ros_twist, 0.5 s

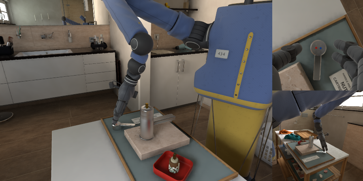R 623 -326 826, 22 -30 -93, -78 -62 1, 66, tips 0 -45 176, 15 44 178, -15 43 178. Camera 1077 259 1231, -66 -66 -35, -70 71 -1

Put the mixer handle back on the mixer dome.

twist: {linear: {x: -0.001, y: 0.000, z: -0.077}, angular: {x: 0.00, y: 0.01, z: 0.02}}
gripper: {position: 0.050}
thumb: {thumb_x: 0.000, thumb_y: 0.010, thumb_z: 0.000}
index: {index_x: 0.000, index_y: -0.012, index_z: 0.000}
middle: {middle_x: 0.000, middle_y: -0.012, middle_z: 0.000}
